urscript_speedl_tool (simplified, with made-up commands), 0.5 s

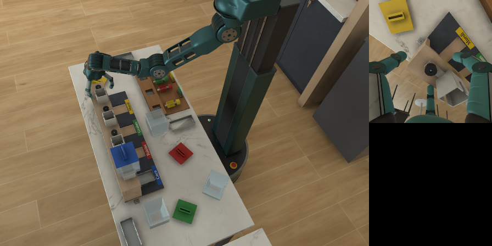R -352 1192 986, 0 100 0, 58 0 -82, 107, tips 0 -64 152, 52 30 152, -53 31 153. Base. Camera 1347, 5 83 55, 100 -6 0

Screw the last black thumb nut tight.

speedl(in_tool([0.000, 0.000, 0.000, 0.00, 0.00, 0.00]), a=5)
rq_move(97)
set_thumb([0.000, 0.012, 0.000])
set_index([-0.011, -0.008, 0.000])
set_middle([0.011, -0.006, 0.000])
set_base([0.000, 0.000, 0.000])
